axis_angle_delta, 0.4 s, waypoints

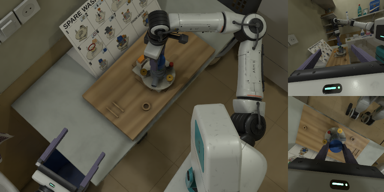R 439 -307 210, 0 1 -100, -21 98 1, 55. L 432 107 329, 7 -100 -7, -99 -6 -9, 128. Camera 90 216 1493, 22 -28 -93, -81 -58 -2

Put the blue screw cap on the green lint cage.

right position: 0.1 -0.7 -1.4; rotation: -0.97 0.23 0.04 0.4; gripper: 4.5
left position: 0.0 0.0 0.0
